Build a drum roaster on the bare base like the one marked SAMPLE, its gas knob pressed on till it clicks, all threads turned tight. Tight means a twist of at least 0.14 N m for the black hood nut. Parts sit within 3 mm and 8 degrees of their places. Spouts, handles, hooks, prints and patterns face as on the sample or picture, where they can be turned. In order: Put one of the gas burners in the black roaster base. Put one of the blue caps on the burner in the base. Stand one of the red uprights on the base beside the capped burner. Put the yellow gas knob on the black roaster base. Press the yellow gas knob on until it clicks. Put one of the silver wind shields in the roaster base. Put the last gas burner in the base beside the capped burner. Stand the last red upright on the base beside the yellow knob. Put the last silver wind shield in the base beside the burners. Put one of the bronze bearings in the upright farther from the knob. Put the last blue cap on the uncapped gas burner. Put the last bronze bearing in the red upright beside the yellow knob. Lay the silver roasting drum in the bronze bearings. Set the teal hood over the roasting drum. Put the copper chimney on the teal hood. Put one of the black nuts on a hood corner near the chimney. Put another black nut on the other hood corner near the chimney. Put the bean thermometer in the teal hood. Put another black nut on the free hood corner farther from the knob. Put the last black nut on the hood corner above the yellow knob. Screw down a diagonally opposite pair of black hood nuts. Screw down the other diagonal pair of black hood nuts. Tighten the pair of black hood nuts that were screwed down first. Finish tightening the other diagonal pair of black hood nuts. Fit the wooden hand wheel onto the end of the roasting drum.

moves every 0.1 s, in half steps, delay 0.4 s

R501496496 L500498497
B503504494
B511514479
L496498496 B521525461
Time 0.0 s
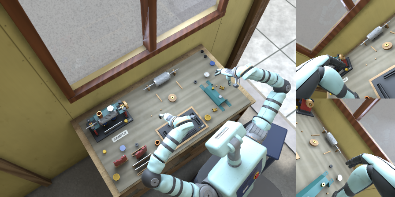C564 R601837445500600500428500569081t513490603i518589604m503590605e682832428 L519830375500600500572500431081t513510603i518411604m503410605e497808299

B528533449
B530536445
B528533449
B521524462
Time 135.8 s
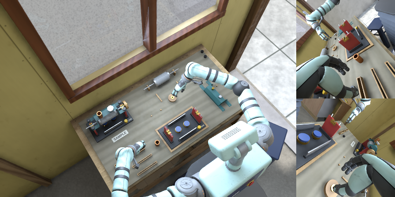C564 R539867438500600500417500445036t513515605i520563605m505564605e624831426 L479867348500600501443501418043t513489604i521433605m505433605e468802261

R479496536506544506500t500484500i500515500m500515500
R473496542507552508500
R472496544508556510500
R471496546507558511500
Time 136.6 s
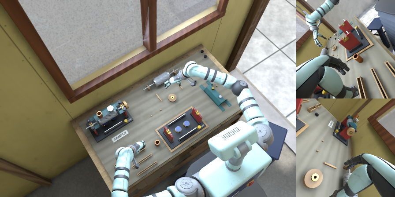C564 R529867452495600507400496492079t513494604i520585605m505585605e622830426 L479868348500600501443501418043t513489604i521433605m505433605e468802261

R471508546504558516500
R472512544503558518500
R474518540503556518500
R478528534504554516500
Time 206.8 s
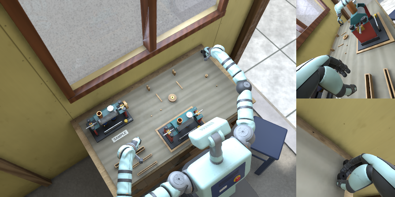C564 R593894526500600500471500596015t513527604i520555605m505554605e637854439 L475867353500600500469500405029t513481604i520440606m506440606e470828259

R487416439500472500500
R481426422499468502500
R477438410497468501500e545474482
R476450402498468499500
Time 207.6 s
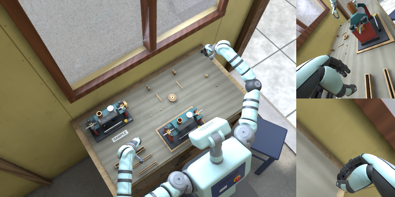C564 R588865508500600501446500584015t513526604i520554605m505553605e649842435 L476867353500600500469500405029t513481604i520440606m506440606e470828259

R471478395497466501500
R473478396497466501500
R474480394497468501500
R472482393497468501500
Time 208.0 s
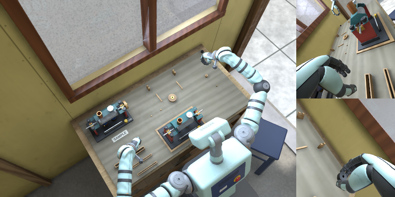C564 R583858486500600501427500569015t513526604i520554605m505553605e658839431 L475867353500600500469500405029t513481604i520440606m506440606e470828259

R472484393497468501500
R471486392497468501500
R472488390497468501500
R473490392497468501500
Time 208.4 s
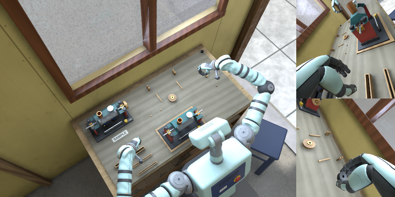C564 R577854463500600501413500549015t513526604i520554605m505553605e662836428 L475867353500600500469500405029t513481604i520440606m506440606e470828259

R472494393497470501500
R471498395499474502500t499511497m500496499
R476508407497484501500
R481520422497492501500
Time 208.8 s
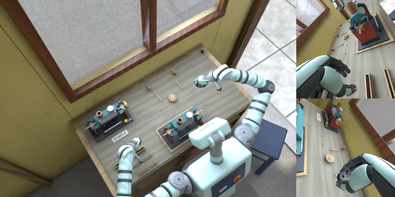C564 R570851440500600501404500527015t513526604i520554605m505553605e661834428 L475867353500600500469500405029t513481604i520440606m506440606e470828259

R488526446
R496526475
R500520493
R501510498t502510497m500494498
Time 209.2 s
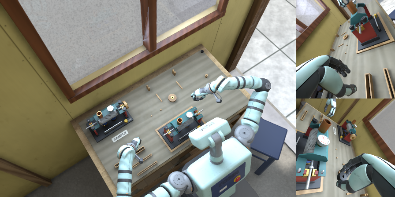C564 R564852418500600501400500509015t512526604i520554605m505553605e655833431 L475867353500600500469500405029t513481604i520440606m506440606e470828259

hold
hold
hold
hold
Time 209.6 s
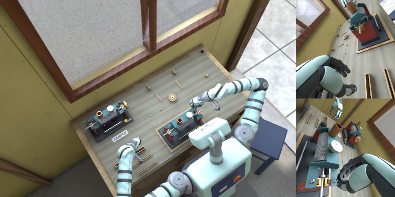C564 R562857411500600500400500508015t511526604i520554605m505554605e653835432 L475867353500600500469500405029t513481604i520440606m506440606e470828259

hold
R503498502
hold
hold
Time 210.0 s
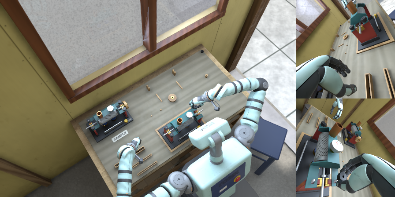C564 R562858411500600500400500508015t513526604i519554605m506553605e653835432 L475867353500600500469500405029t513481604i520440606m506440606e470828259

hold
R501500498503500499500
R501506498504500500500
R502508497503500502500
R504508498503500502500
R503508499
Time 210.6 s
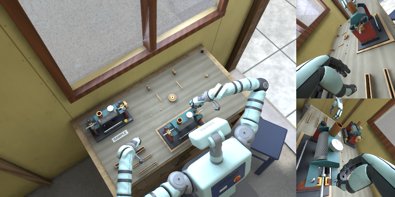C564 R563858411500600500400500508015t513526604i519554605m506553605e653835432 L475867353500600500469500405029t513481604i520440606m506440606e470828259

R503508499
R501508498
R501508498e500500500
R501504498
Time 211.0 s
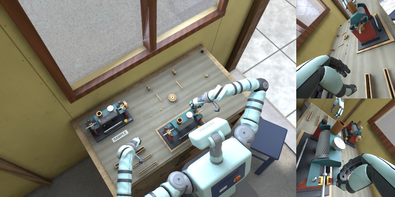C564 R563860411499600503400499508015t513526604i519554605m506553605e654836432 L475867353500600500469500405029t513481604i520440606m506440606e470828259

R503500499
hold
hold
Rt501509497i500495499m499495498
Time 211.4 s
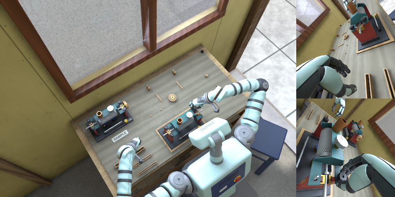C564 R562863411499600503400499508015t513526604i519554605m506553605e654836432 L475867353500600500469500405029t513481604i520440606m506440606e470828259

Rt500504499i500498500m500498499
Rt500499500i500501500m500501500
hold
Rt500498500i500502500m500502500
Rt500498500i500502500m500502500
Rt500496500i500504500m500504500
Rt500495500i500505500m500505500
Ri500503500
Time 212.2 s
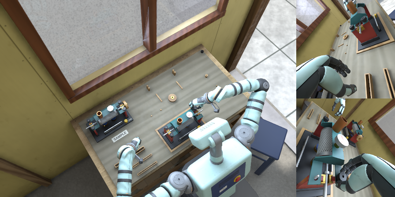C564 R563863411499600503400499508019t513524604i520556605m506555605e655836432 L475867353500600500469500405029t513481604i520440606m506440606e470828259

Ri500501500
hold
R501486498
R501472498
R508462510
R518456529
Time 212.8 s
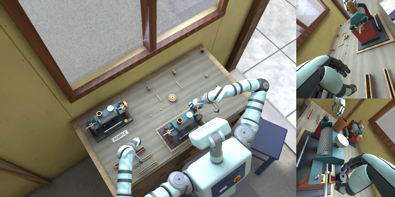C564 R563863411499600503400499508028t513519604i520560605m506560605e655836432 L475867353500600500469500405029t513481604i520440606m506440606e470828259

R533468554
R547490578498500499500
R555506592
R555512595
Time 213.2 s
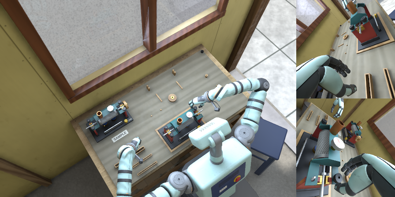C564 R563858412499600503400499508029t513519604i520560605m506560605e655834431 L475867353500600500469500405029t513481604i520440606m506440606e470828259

R554516594
R552518593
R552520593499502497500
R554520594
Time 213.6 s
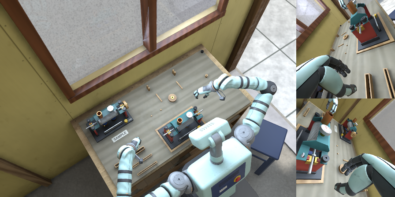C564 R572856428499600501400499508029t513519604i520560605m506560605e665835426 L475867353500600500469500405029t513481604i520440606m506440606e470828259

R552520593
R551520590500500500500
R547520581
R540518570
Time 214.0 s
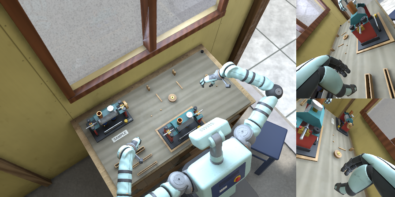C564 R583860449500600500400500508029t513519604i520560605m506560605e671836422 L475867353500600500469500405029t513481604i520440606m506440606e470828259

R530512552
R517506533
R510502518
R505500508
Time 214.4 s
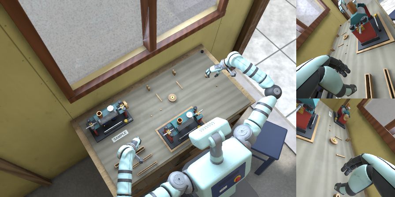C564 R594865469499600499400499508029t513519604i520560605m506560605e671839423 L476867353500600500469500405029t513481604i520440606m506440606e470828259

hold
hold
hold
hold
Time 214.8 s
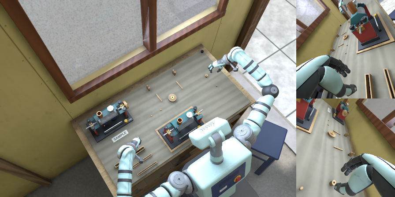C564 R599867478500600500400500508029t513519604i520560605m506560605e669841425 L476867353500600500469500405029t513481604i520440606m506440606e470828259

hold
R500496496
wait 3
B499498506
B498493521
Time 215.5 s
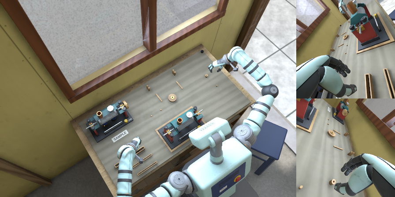C564 R599867478500600500400500508029t513519604i520560605m506560605e669841425 L475867353500600500469500405029t513481604i520440606m506440606e470828259

B496488538
B494484552
B493481560
B494480563
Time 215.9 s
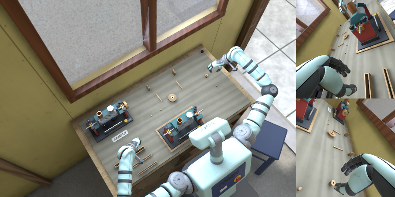C564 R597867479500600500400500507029t513519604i520560605m506560605e668841426 L475867352500600500471500404029t513481604i520440606m506440606e471828258

B494481558
B495484548
B496489534
R500496497 B498495517
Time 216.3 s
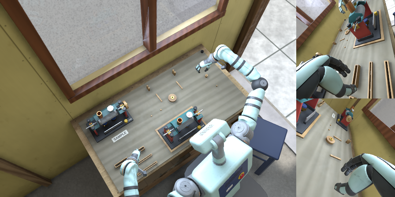C564 R576867478500600500400500490029t513519604i520560605m506560605e656841437 L477867333500600500487500401029t513481604i520440606m506440606e486828242

hold
hold
hold
hold
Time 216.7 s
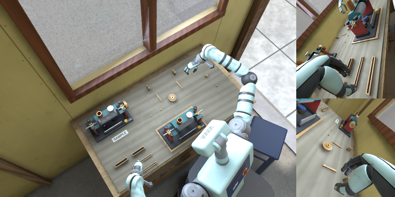C564 R560867476500600500403500477029t513519604i520560605m506560605e642841446 L480867320500600500500500400029t513481604i520440606m506440606e502828228

hold
R508496509t500495500i500504500m500504500
R512498522500502500500
R519498536500516500500i500504500m500504500
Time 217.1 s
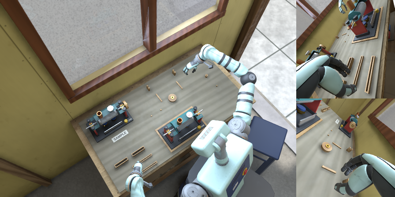C564 R559867476500600500403500477029t513519604i520560605m506560605e641841447 L479867319500600500500500400029t513481604i520440606m506440606e503828228

R528498550500530500500
R535498563500542500500
R538498573501552499500
R540498577501558499500
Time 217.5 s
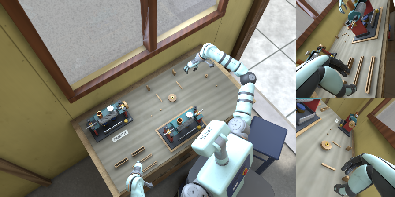C564 R561867479500600500402500479036t512515604i520563605m506563605e641842447 L480867319500600500500500400029t513481604i520440606m506440606e503828228

R541500579501560501500
R542502580503560500500
R544504582501562499500
R542506580501562499500
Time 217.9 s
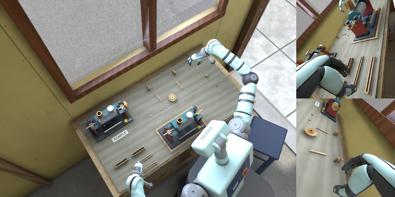C564 R568867494500600499401500514038t512514604i520565605m506565605e643841446 L480867319500600500500500400029t513481604i520440606m506440606e503828228

R541508579503560500500
R540514577503560500500
R538522576501560499500
R534538568501560499500
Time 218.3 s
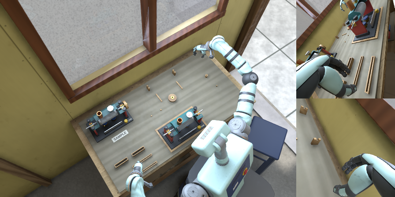C564 R577869513500600499417501556038t512514604i520565605m506565605e643841446 L480867319500600500500500400029t513481604i520440606m506440606e503828228

R528550555503554500500
R518556535503536500500
R510556518501518499500
R505544506
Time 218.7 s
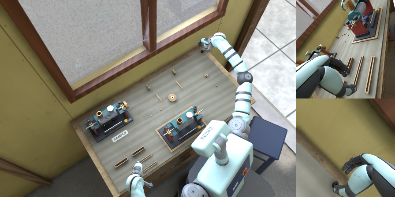C564 R586874530500600499450501587038t512514604i520565605m506565605e637843448 L480867319500600500500500400029t513481604i520440606m506440606e503828228

R501528499
R500512497
R500502497
hold
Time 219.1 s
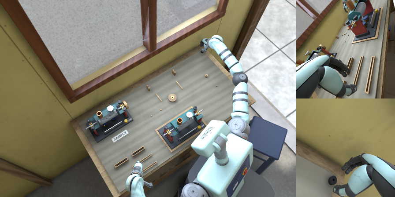C564 R589886537500600499471501596038t512514604i520565605m506565605e631848450 L480867319500600500500500400029t513481604i520440606m506440606e503828228

hold
hold
hold
hold
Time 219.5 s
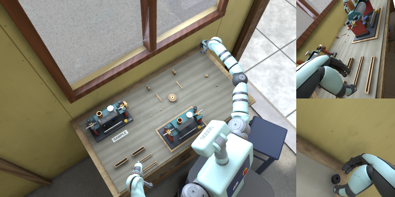C564 R589889537500600500472500596038t512514604i520565605m506565605e631850450 L480867319500600500500500400029t513481604i520440606m506440606e503828228

R499496496
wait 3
R503498497t500501500i500499500m500499500
R502504496t500505500i500498500m500498500
R500508497t500503500e493498501
R500508497i500499500e493498501
R502506496t501505499i500497500m500497499e496504501
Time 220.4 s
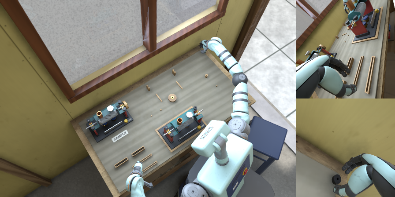C564 R589889537500600500471500596038t512514604i520565605m506565605e631850450 L480867319500600500500500400029t513481604i520440606m506440606e503828228

R502506496t500501500i500499500m500499500
R500506497t500505500i500498500m500497500
R499508496t500499500m500499500
R499506496t500499500
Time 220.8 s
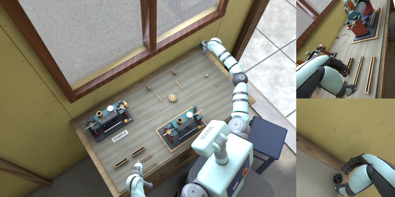C564 R589891537500600500471500596033t513517604i520563605m506563605e632849450 L480867319500600500500500400029t513481604i520440606m506440606e503828228

hold
hold
hold
Rt500504500i500495500m500496500
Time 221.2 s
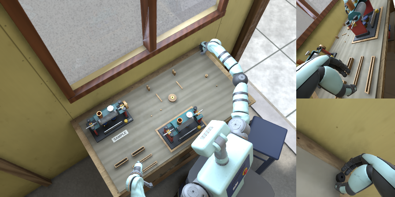C564 R589894537500600500471500596028t513520604i520561605m506560605e632850450 L480867319500600500500500400029t513481604i520440606m506440606e503828228

hold
Rm500496500
Rt500503500i500495500m500496500
Rt500503500i500495500m500496500
Rt500503500i500495500m500496500
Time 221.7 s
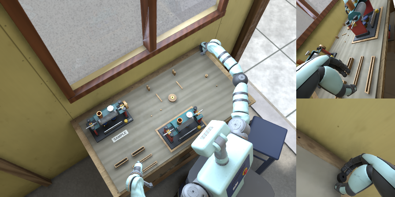C564 R589894537500600500471500596026t513520604i520559605m506559605e632850450 L480867319500600500500500400029t513481604i520440606m506440606e503828228

Rt500499500i500499500m500496500
Ri500501500m500495500
Rt500504499i500498499m500499499
Rt501509498i499495499m500499499
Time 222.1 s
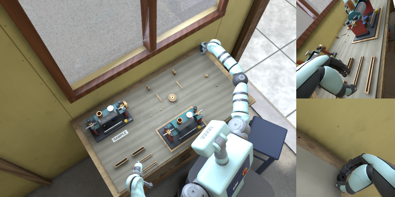C564 R589894537500600500471500596018t513523604i520554606m506554605e632850450 L480867319500600500500500400029t513481604i520440606m506440606e503828228

Rt501510498
Rt501508498
R503488497m500498499
R503476497i499494498
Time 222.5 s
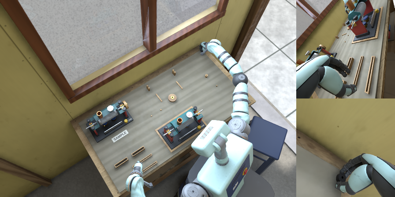C564 R589894537500600500471500596017t513522604i520553605m506551605e632850450 L480867319500600500500500400029t513481604i520440606m506440606e503828228

R499458496501498499500
R499442493
R496424487500494500500
R494410478500488500500
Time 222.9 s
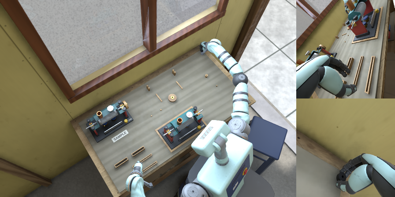C564 R589893537500600500471500596015t513525604i520553606m506552605e632850450 L480867319500600500500500400029t513481604i520440606m506440606e503828228

R492406467500484500500
R484408452500482500500
R479416438500482500500t501509498m499497499
R474426426499482501500t501510498i499494498
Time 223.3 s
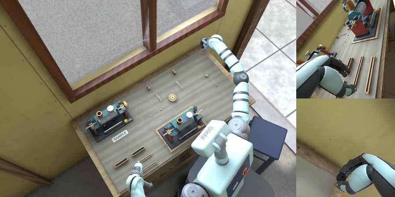C564 R588879535500600500468500595015t513524604i520552605m506552604e632846450 L480867319500600500500500400029t513481604i520440606m506440606e503828228

R469438418499482501500i499493498
R468450410500480500500
R468456408499480501500
R466462405499482501500
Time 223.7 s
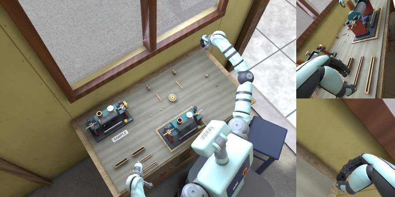C564 R584861524501600501456500590015t513524604i520552605m505552604e637839448 L480867319500600500500500400029t513481604i520440606m506440606e503828228

R464470403497482500500
R463474402497480500500
R463476402499480501500
R463478402499480501500
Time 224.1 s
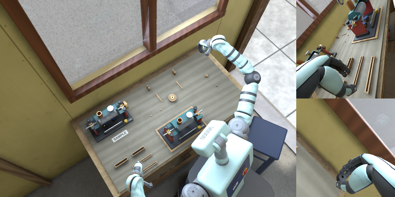C564 R577850505500600501443499582015t512524604i520553606m505551604e644834444 L480867319500600500500500400029t513481604i520440606m506440606e503828228

R463480402497480500500
R463482402497482500500
R462484400497482500500e483492505
R463486399497480500500e477492507
